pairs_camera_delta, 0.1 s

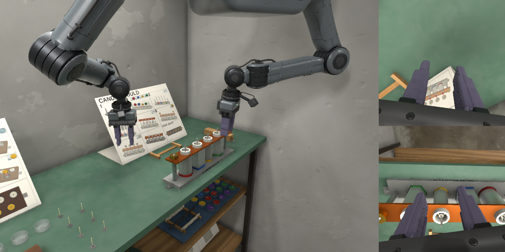R 144 16 956, -7 92 38, -45 31 -84, 46. L -245 59 951, 0 94 35, -100 2 -4, 37. Base. Camera 521, 0 -94 -35

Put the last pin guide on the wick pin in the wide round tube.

R: position x=+53 y=-10 z=+18 rotation rx=-1.2 ry=+6.7 rz=+0.2 | L: position x=+0 y=+0 z=+0 rotation rx=+0.0 ry=+0.0 rz=+0.1 | base forward=+0 left=+0 turn_left=+0.0
